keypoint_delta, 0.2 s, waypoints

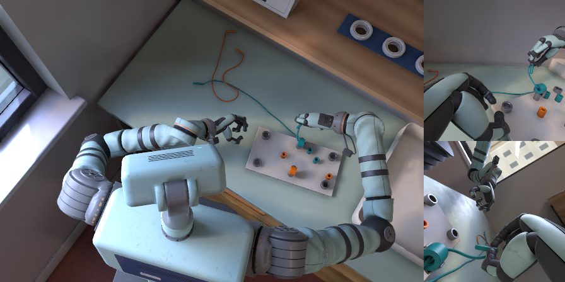R 276 1230 484, -38 87 31, -88 -45 16, 0, tips 15 30 90, 16 45 92, 6 38 53. L 106 1250 450, 71 61 -33, -42 0 -91, 8, tips 15 -25 90, 15 -54 92, 5 -37 62. Base. Camera 1342, 1 95 33, 100 -1 0

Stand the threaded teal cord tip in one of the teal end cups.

R510501482513498516511502508t501505498i501495497m500500500 L500500500502500504498500496t499499500i501501500m500500500 B500500500
